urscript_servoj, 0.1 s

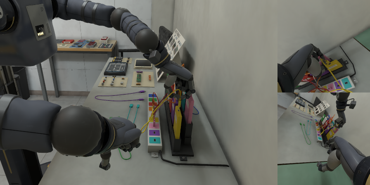R joints 22 80 -35 92 131 -62 -74, 444 -385 915, 0 23 -97, 42 88 21, 44, tips 15 7 120, 15 87 121, 6 44 74, -10 40 66, -21 39 59. L joints 81 -7 -92 65 42 -74 83, 623 -144 936, 7 -6 -100, -100 -5 -6, 0, tips 17 -38 107, 19 -52 109, 7 -45 63, -10 -43 56, -22 -42 51. Torso joints 704. Base. Camera 517 -775 1265, -5 90 -44, 100 6 1
servoj([0.3886, 1.3987, -0.6080, 1.6013, 2.2783, -1.0788, -1.2878]) # right
rq_move(138) # right
set_thumb([0.015, 0.007, 0.120]) # right
set_index([0.015, 0.087, 0.121]) # right
set_middle([0.006, 0.044, 0.074]) # right
set_ring([-0.010, 0.040, 0.066]) # right
set_little([-0.021, 0.039, 0.059]) # right
servoj([1.4070, -0.1212, -1.6020, 1.1274, 0.7339, -1.2890, 1.4563]) # left
rq_move(255) # left
set_thumb([0.017, -0.038, 0.107]) # left
set_index([0.019, -0.052, 0.109]) # left
set_middle([0.007, -0.045, 0.063]) # left
set_ring([-0.010, -0.043, 0.056]) # left
set_little([-0.022, -0.042, 0.051]) # left
set_torso([0.704])
set_base([0.000, 0.000, 0.0000])

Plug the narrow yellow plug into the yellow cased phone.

servoj([0.3893, 1.3976, -0.6087, 1.5999, 2.2779, -1.0799, -1.2874]) # right
set_thumb([0.015, 0.006, 0.120]) # right
set_middle([0.006, 0.044, 0.073]) # right
servoj([1.4036, -0.1429, -1.6071, 1.0979, 0.7313, -1.3163, 1.4706]) # left
set_thumb([0.021, -0.062, 0.088]) # left
set_index([0.025, -0.029, 0.089]) # left
set_little([-0.021, -0.042, 0.051]) # left
